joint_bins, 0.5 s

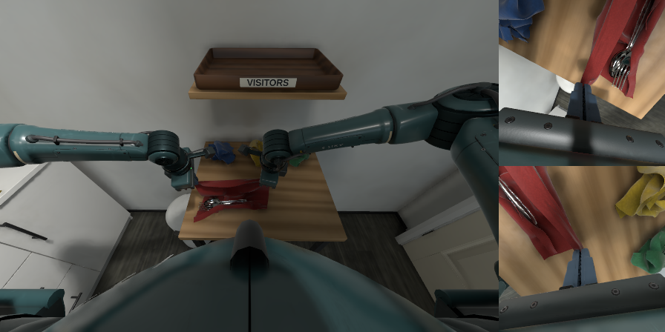R joints 93 24 -111 108 -113 69 12, 453 -60 91, 30 0 -95, 93 -20 30, 2. L joints 93 49 -111 119 65 -67 -3, 439 182 96, 29 -1 -96, -94 -16 -29, 2. Torso joints 370. Base. Head 0 48. Camera 108 0 536, 67 0 -74, 0 -100 0

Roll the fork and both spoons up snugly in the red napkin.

128 128 129 127 128 127 129 6 128 128 128 127 129 129 127 7 128 128 128 128 128 128
